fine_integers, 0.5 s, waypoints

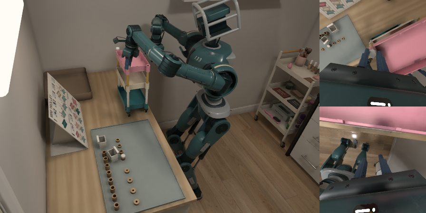R 302 -197 297, 1 0 -100, 48 -88 0, 34. L 488 -33 365, 15 -10 -98, -51 -86 2, 23. Base. Camera 608 1200 1049, -20 -76 -61, -98 20 7
30245,-19698,29703,-30422,-7839,-174,3414,48827,-3309,36549,29600,-8055,2617,2252,0,0,0

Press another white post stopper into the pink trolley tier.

30247,-19698,29703,-30394,-7877,-191,3414,48833,-3264,35176,29705,-8110,2654,46,-25,-12,-5
